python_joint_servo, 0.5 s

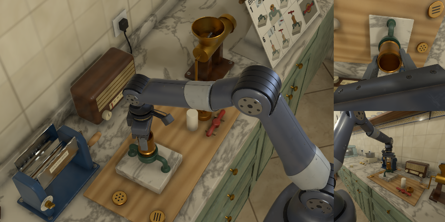R joints -10 41 65 0 74 165, 581 93 168, 0 0 -100, -43 90 0, 50. Torso joints 541. Base. Camera 15 715 1296, 39 -51 -77, -83 -56 -5
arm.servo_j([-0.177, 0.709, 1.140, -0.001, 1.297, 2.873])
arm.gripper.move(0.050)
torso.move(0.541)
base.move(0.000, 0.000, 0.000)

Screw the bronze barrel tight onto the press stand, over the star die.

arm.servo_j([-0.173, 0.714, 1.133, 0.010, 1.307, 2.889])
arm.gripper.move(0.060)
